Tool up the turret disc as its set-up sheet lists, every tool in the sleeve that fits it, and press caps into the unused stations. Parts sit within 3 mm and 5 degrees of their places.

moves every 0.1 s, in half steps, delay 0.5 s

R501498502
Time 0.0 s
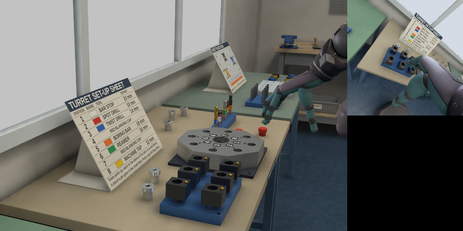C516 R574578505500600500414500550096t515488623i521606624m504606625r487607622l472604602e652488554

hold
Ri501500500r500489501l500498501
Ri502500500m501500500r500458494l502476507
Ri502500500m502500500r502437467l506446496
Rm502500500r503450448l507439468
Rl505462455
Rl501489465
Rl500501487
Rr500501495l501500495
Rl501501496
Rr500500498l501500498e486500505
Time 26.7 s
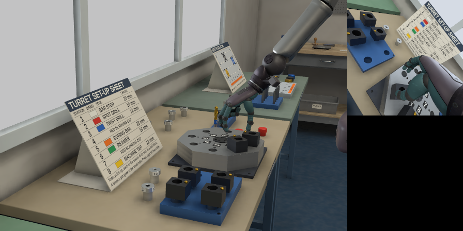C516 R556609595500600499400500496060t515509625i524584626m506584626r490540564l478539557e636487605

R484506418500582498500
R482506417500582498500
R482506417500582498500
R481506419500584498500
R482506417500582500500
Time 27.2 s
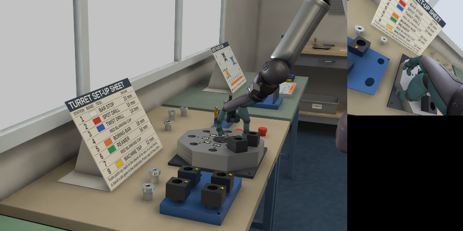C516 R551610579499600500414499552060t515509625i524584626m506584626r490540566l478539559e620483583

R481506419500582500500
R481506419500582500500
R481506421500582500500
R482510423498578500500
R484516432498570500500
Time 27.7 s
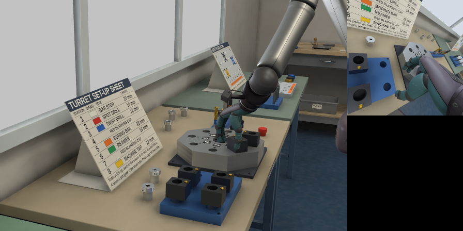C516 R546611563500600500457500590060t515509625i524584626m506584626r490540566l478539559e604490574

R489528452498550500500
R494538474500530500500
R499532489
R500520498500504500500
hold
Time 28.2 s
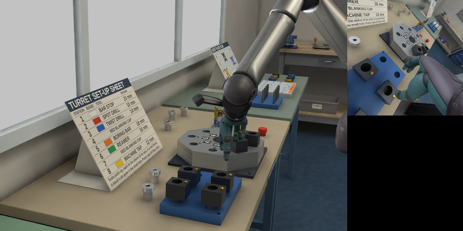C516 R542612547499600500512500599060t515509625i524584626m506584626r490540566l478539559e590502564

hold
hold
R502512500
R502526500
R502542500
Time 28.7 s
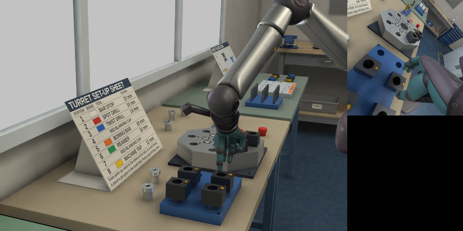C516 R540618540500600500535500594060t515509625i524584626m506584626r490540566l478539559e583511560

R502550500
R504548501
R504538501t500504500i500495500m500495500
R502524500
R502512500t500504500i500495500m500495500
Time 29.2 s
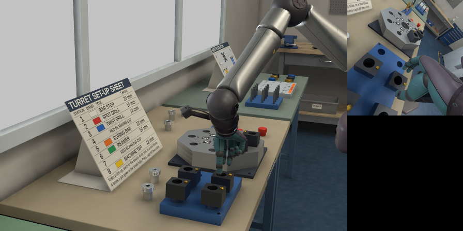C516 R540621540500600500535500594060t515509625i524584626m506584626r490540566l478539559e582512560

R502506500t500504500i500495500m500494500
Rt500504500i500495500m500494500
Rt500504500i500494500m500499500
R502500499t500504500i499500500
Rt500505499i499497499m500496499
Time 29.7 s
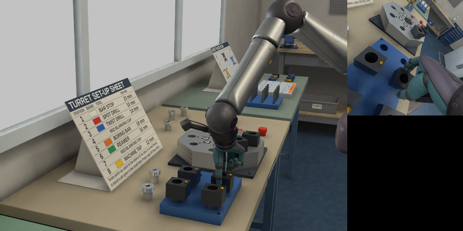C516 R540629540500600500535500594053t515512625i524580626m506580626r490540566l478539559e579517559

Rt501518497i499489498m500488497r500501498l501500498
Rt502530492i499482496m499482494r500500497
Rt503534490i498480496m499481494r500500497l501501497
R502488500t503535489i498480495m499480493r500500497
R502470500m499481494r500500497l500500498
R503442503500498500500r500500497l500500498
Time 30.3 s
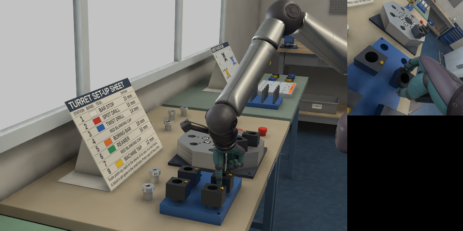C516 R540630540500600500535500594045t515517624i523577625m507577626r490540566l478539559e578518559

R502408509500494500500r500500497l500500498
R503390528500480500500
R502400558500462502500r500501497l500501498
R501424587500442500500
R502454606500430500500
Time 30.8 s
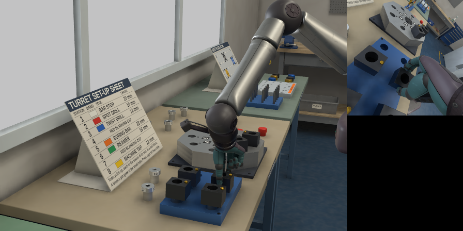C516 R540629540500600500535500594042t515518624i524575625m506575625r490540561l479540555e579518559

R501472612500424500500r500501499l500501498
R502482616502422500500
R502486616502420500500
R502486616502420500500r499501499
R502486616500418500500e577456554
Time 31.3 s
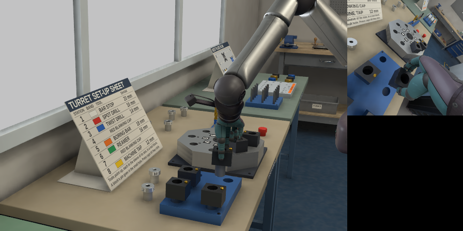C516 R540612549500600500513500599042t515518625i524575625m506575625r490541558l478541552e588504565

R502486616500420502500e578462552
R502486616500420502500e576468550
R502486616500420502500
R503486612500422500500
R502488606500426500500
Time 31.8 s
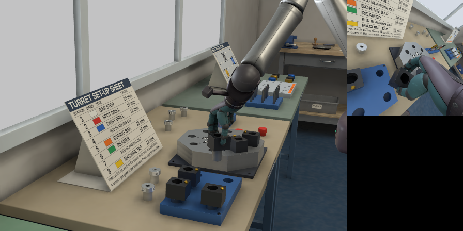C516 R539610572500600500460500592042t515518625i524575625m506575625r490542556l478542551e602493579

R503498587500440502500
R501514560500458502500
R502522533500476502500
hold
hold
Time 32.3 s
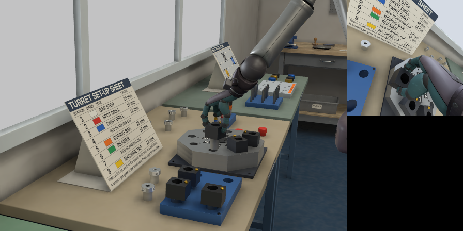C516 R539609595501600500417501556042t515518625i524575625m506575625r490542556l478542551e616487589

hold
Rt502535489r500501500
hold
hold
hold
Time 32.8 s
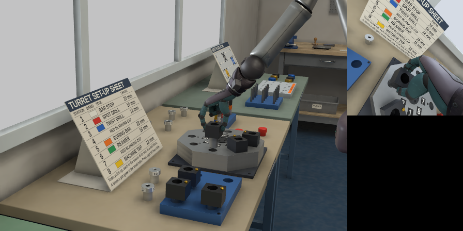C516 R539612605500600500406500535042t515518625i524575625m506575625r490542556l478542551e620490599

R504496501
R506496501
hold
R506496500
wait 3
R502498500
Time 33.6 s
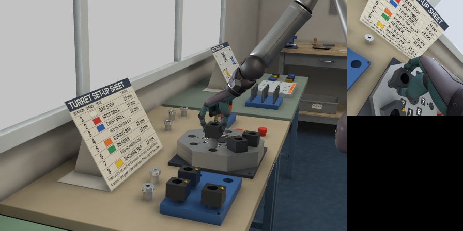C516 R539612605500600500406500535042t515518625i524575625m506575625r490543556l478542551e620490600

R502502499
R500506500
R502508499
R502510500
R502514500
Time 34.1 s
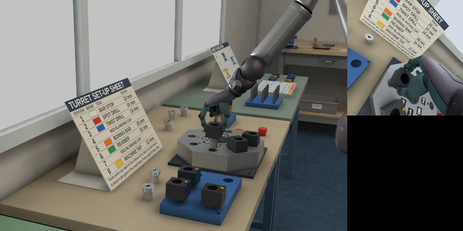C516 R539612605500600500406500535042t515518625i524575625m506575625r490543556l478542551e620490600

R502524499
R502532499
R502538500
R502538499
R502530499
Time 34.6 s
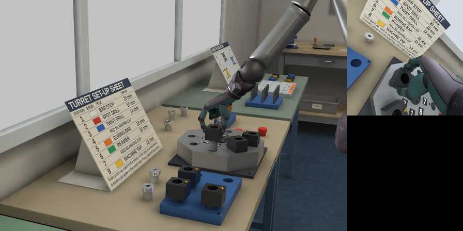C516 R539615605500600500406500535042t515518625i524575625m506575625r490543556l478542551e619492603

R502522500
hold
hold
hold
hold
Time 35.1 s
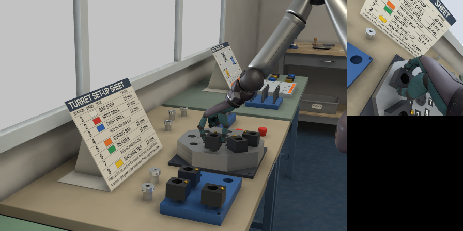C516 R539623605500600500406500535042t515518625i524574625m506575625r490543556l478542551e616498610

R504504501t500519496i499491498m500491497
R504502499t499500500i500499500m500499500
Rt500498500i500502500m500502500
R504498499t500496500i500504500m500504500
R504482499t500491500i500510500m500510500r500499502l500499501
R502458499t500497500i500504500m500504500r500500503
